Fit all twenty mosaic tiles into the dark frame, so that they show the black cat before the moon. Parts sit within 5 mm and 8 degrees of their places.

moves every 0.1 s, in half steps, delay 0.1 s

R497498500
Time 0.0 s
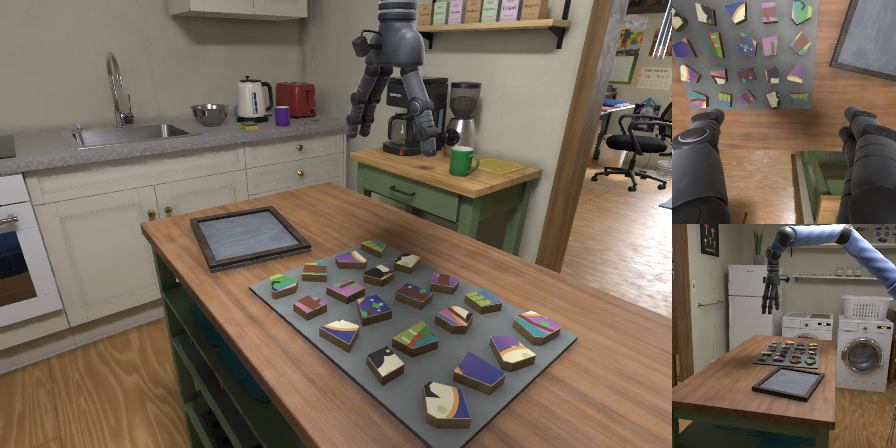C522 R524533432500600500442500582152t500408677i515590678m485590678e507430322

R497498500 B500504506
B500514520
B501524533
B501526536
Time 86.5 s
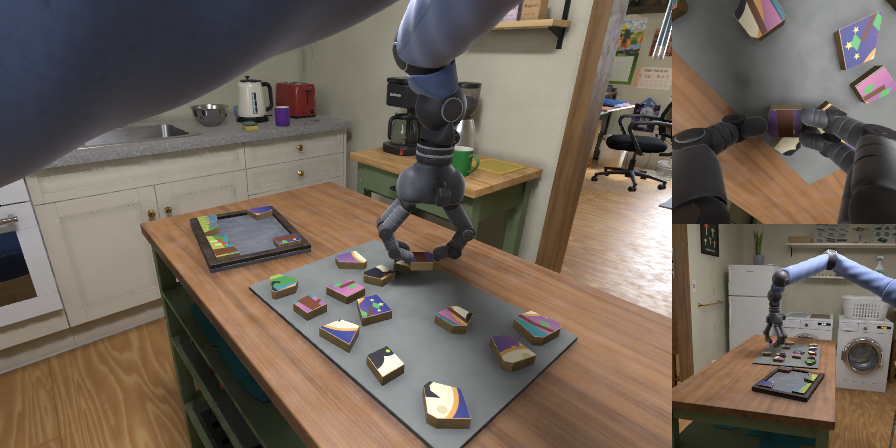C522 R536584417498600500400498495038t500469659i515528660m485530660e534463312

R392496542500422500500e471476561
R393496541500424500500t500502499e466474565
R392496542498422501500e465476567
R390498544500422503500e460476568
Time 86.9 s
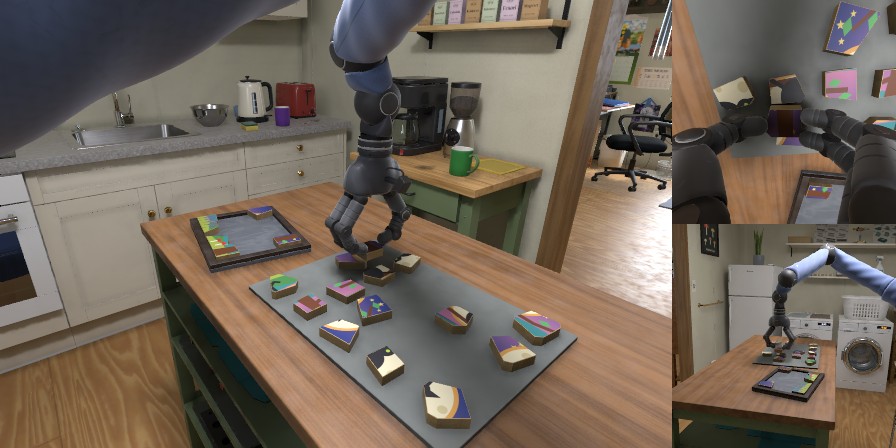C522 R513584426499600498420498441038t500469659i515528660m485530660e527457326

R391498545501422502500m500498500
R390498544501422502500
R392498542500422500500
R392498542500424500500e445478571
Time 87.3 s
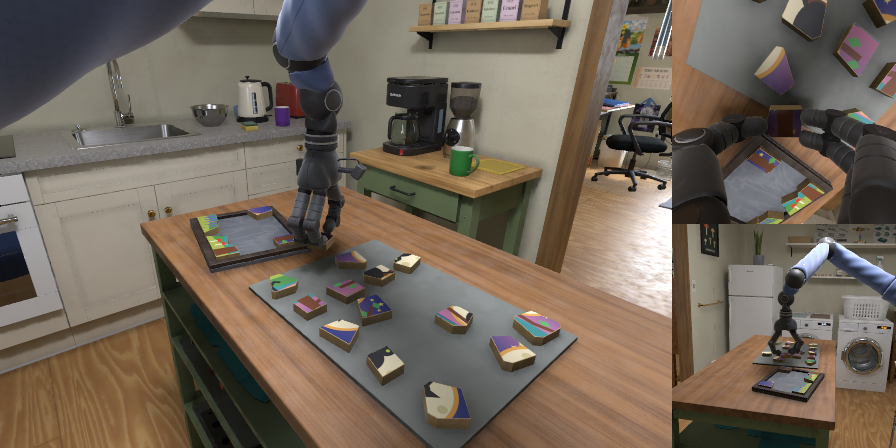C522 R487584437499600497474497403038t500469659i515528660m485530661e515450345

R393500541500424500500e443480569
R409502535501436502500e451488557
R428504527501448502500
R452504517501464502500
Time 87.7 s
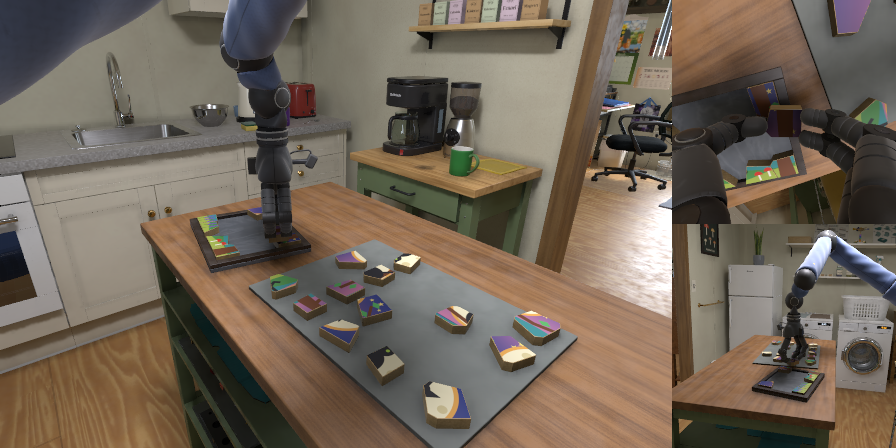C522 R466585445501600497526497403038t500469659i515528660m485530661e503445358

R468504512501478502500
R484506506
R494506502500498500500
R498504501
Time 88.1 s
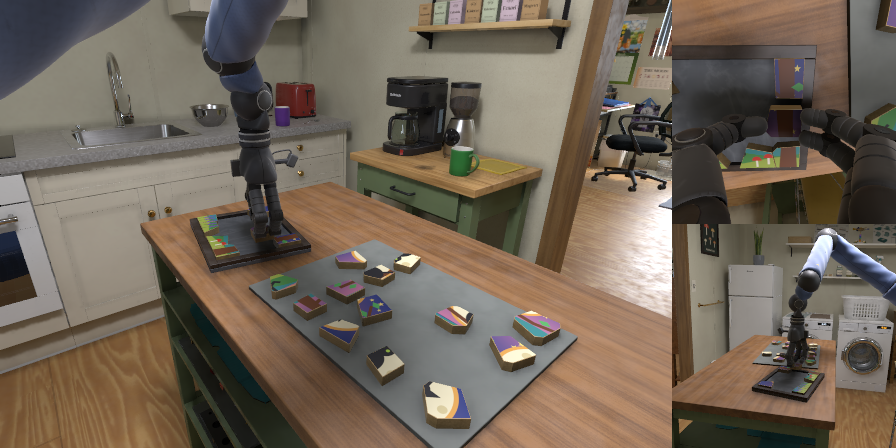C522 R461586447501600498540497408038t500469659i515528660m485530661e501446361

hold
R497500500
hold
hold
hold
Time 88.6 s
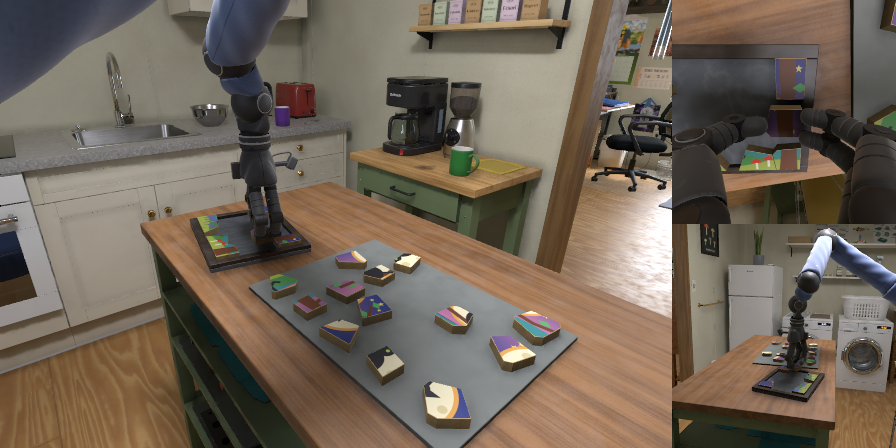C522 R461587448501600498540497408038t500469659i515528660m485530661e501446362

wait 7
R500500497
R503502497
R502504499
R497506500
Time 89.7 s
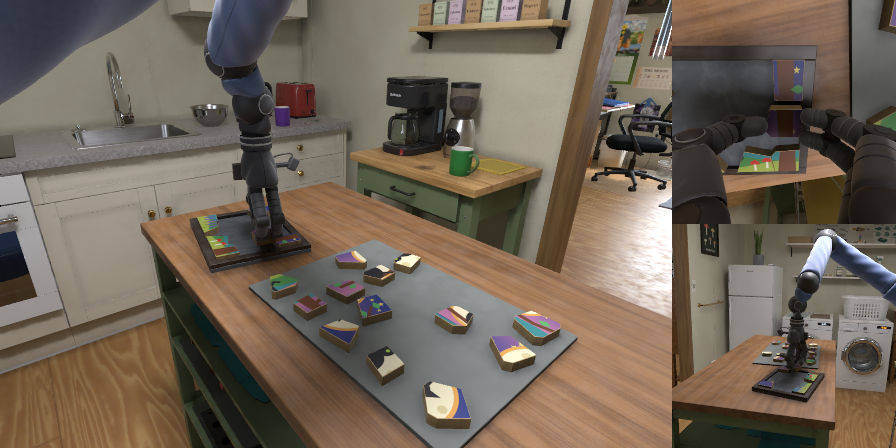C522 R462588447501600498540497408038t500469659i515528660m485530661e501446361

R497508500
R497510500
R497510500
R497508500
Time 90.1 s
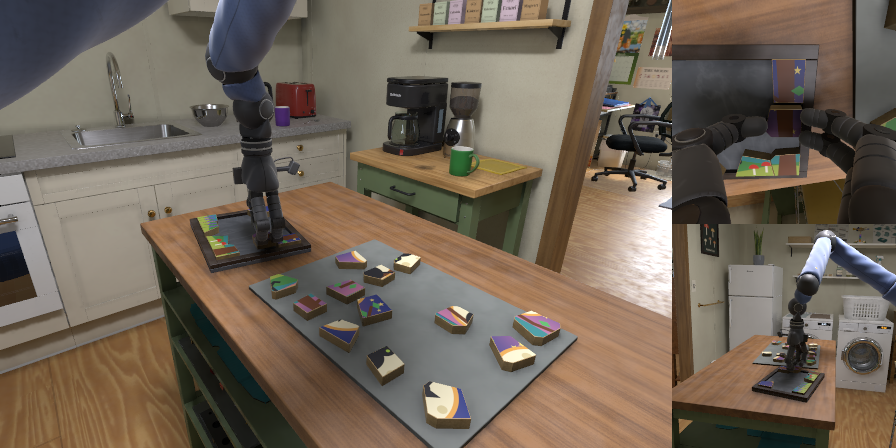C522 R461590447501600497540497408038t500469659i515528660m485530661e502448362

R502506499
R506504498
R506504498
R502506499
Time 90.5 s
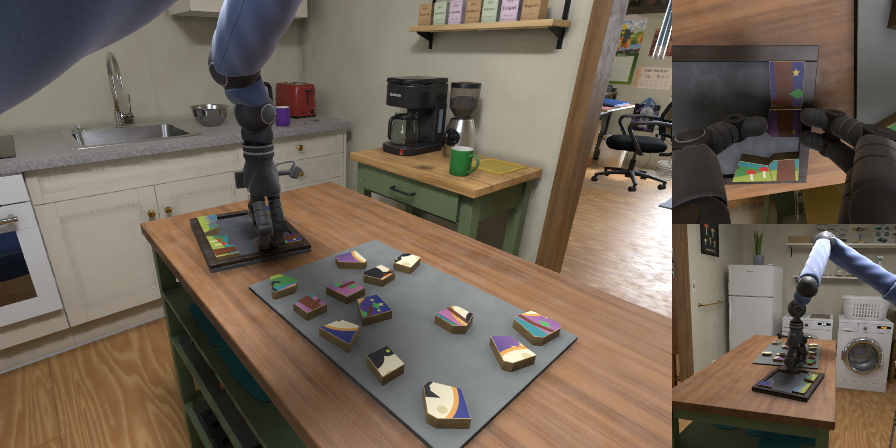C522 R463592447501600498540497408038t500469659i515528660m485530661e502449362

hold
R497500500i500499500m500498499
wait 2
Rt500501499i500499500m500499499
R497496500t500501500i500500499m500500501
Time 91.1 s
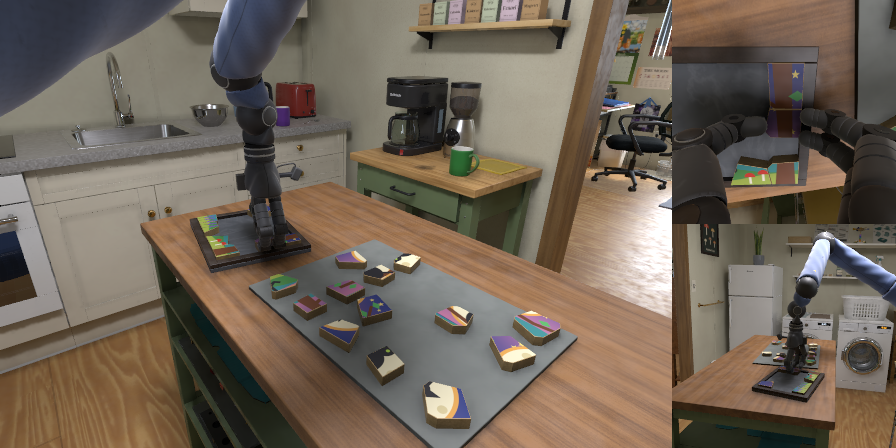C522 R463593447501600498540497408038t500468659i515528660m485530661e503450363

Rt500498500i500502500m500502500
Rt500497500i500503500m500503500
Rt500496500i500504500m500504500
Rt500498500i500504500m500503500
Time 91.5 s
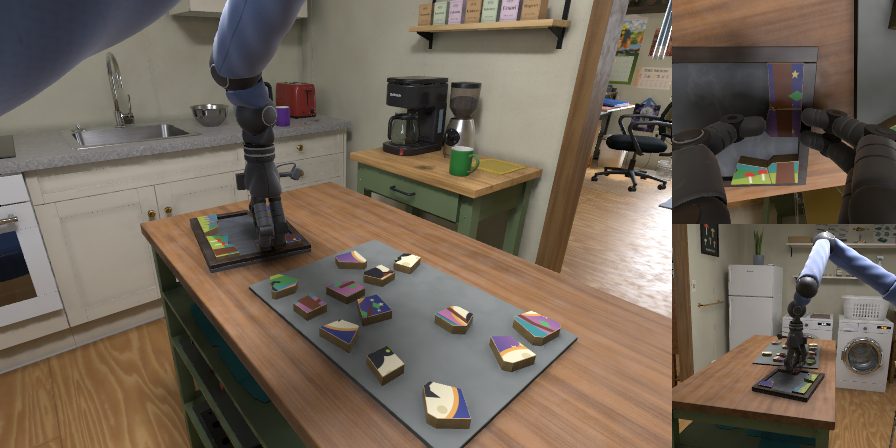C522 R463593447501600498540497408042t500466659i515530660m485532661e503450362

hold
hold
R497490500
R497482497t500498501i500503502m500502501
R501474489500498500500
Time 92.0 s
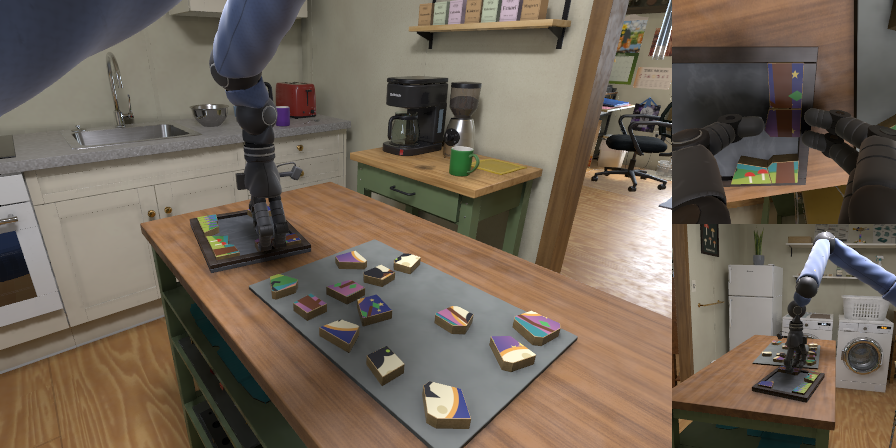C522 R463592447501600498540497408046t500465659i515533660m485534661e503449362

R506470474500494500500t500498501
R513472450500492500500e515472453
R520476425500488500500
R528484400500484500500
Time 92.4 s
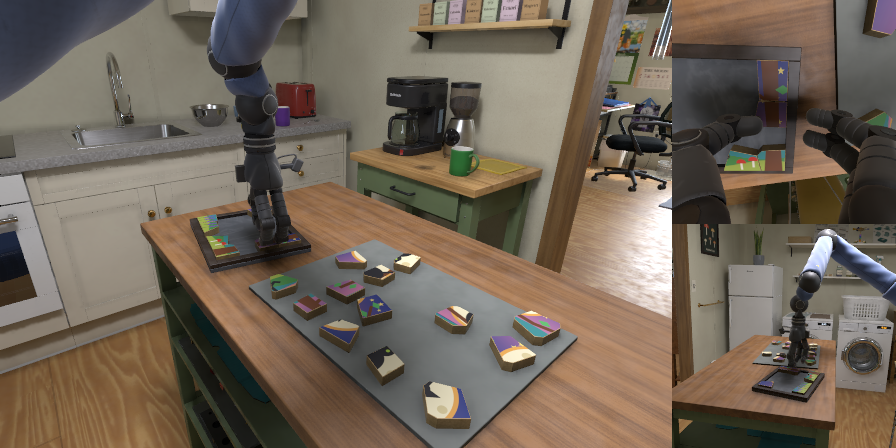C522 R465587441501600498543498410050t500463660i515535662m485535662e504444355

R532496383500482500500
R530502390499484498500e535488415
R523508412497486500500e524494435
R513512444497490500500e519502460
